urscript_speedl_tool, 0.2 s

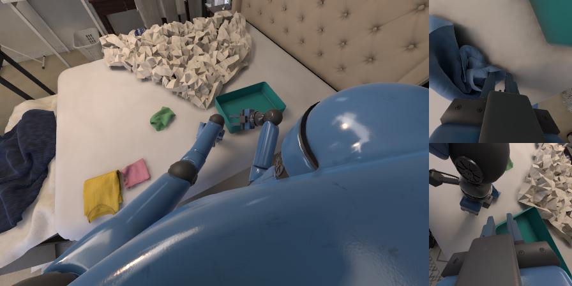R 97 620 473, -67 62 41, -4 -58 82, 28. L 4 784 450, -3 99 13, 92 8 -37, 24. Base. Camera 809, 0 88 48, 100 0 0

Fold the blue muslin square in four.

speedl(in_tool([0.000, 0.000, 0.000, 0.00, 0.00, 0.00]), a=5) # right
rq_move(179) # right
speedl(in_tool([0.002, -0.002, -0.001, 0.00, 0.00, 0.00]), a=5) # left
rq_move(192) # left
set_base([0.000, 0.000, 0.00])
